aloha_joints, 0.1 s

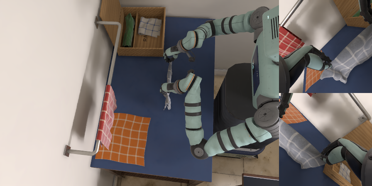R joints 46 27 -26 124 73 -139 103, 485 -106 174, 6 5 -100, 100 1 6, 0, tips 13 36 102, 18 47 104, 3 45 104. L joints 58 33 -41 121 75 -131 115, 487 70 175, 6 -5 -100, -100 0 -6, 0, tips 14 -31 105, 21 -41 105, 4 -43 106. Torso joints 227. Base. Camera 453 565 1364, 13 -37 -92, -99 -12 -9
[1.006, 0.581, -0.714, 2.119, 1.317, -2.295, 2.003, 0.00, 0.014, -0.031, 0.105, 0.021, -0.041, 0.105, 0.004, -0.043, 0.106, 0.811, 0.463, -0.462, 2.168, 1.274, -2.429, 1.803, 0.00, 0.013, 0.036, 0.102, 0.018, 0.047, 0.104, 0.003, 0.045, 0.104, 0.227, 0.000, 0.000, 0.000]

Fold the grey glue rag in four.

[1.015, 0.596, -0.741, 2.196, 1.442, -2.415, 2.152, 0.01, 0.015, -0.050, 0.098, 0.017, -0.031, 0.100, 0.004, -0.036, 0.103, 0.812, 0.491, -0.499, 2.246, 1.423, -2.570, 1.982, 0.01, 0.014, 0.043, 0.100, 0.017, 0.041, 0.102, 0.004, 0.044, 0.103, 0.226, 0.000, 0.000, 0.000]
